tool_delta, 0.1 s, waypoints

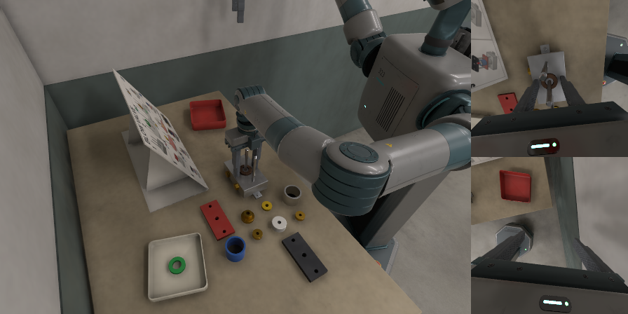R 16 347 1154, 0 100 0, -15 0 99, 128. L 47 639 587, 0 100 0, 88 0 48, 56. Base. Camera 694, 2 71 71, 100 -2 0

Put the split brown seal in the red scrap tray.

R500500500500500500500 L500500499500500500482 B500500500
